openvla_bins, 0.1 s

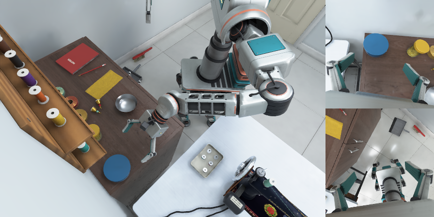R -74 -507 1039, -6 50 86, 0 -87 50, 144. L -125 160 826, -60 68 43, -57 -73 38, 144. Camera 1710, 6 -50 -86

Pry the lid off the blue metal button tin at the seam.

128 128 128 128 128 128 255 128 129 128 128 128 128 255
